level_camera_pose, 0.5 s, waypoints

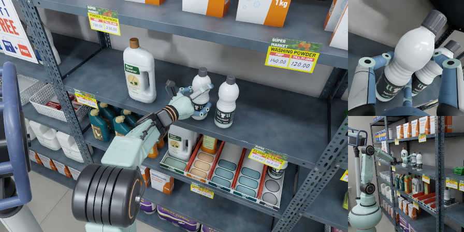R 100 567 720, 70 0 71, 71 -1 -70, 77, tips 0 -36 148, 40 32 147, -41 32 147. Base. Camera 1071, 0 69 72, 100 0 0
R525642430570500571571499430077t500500500i500500500m500500500 B500500500

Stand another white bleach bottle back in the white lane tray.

R524637430570498571571497430060t500527490i493484499m509484499
